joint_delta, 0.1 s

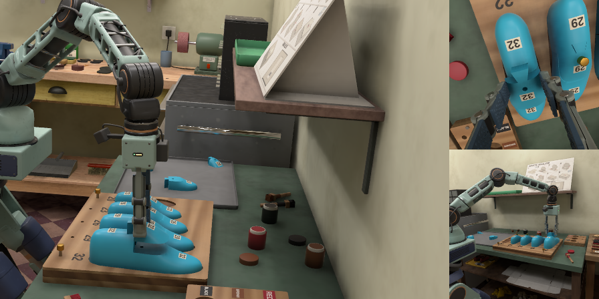R joints 34 50 -27 65 25 71 119, 458 -457 124, 4 4 -100, 0 100 4, 49. Torso joints 291. Base. Camera 593 -1533 573, 2 97 -26, 100 0 8

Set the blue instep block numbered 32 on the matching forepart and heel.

R498502500503501494500491 B500500500
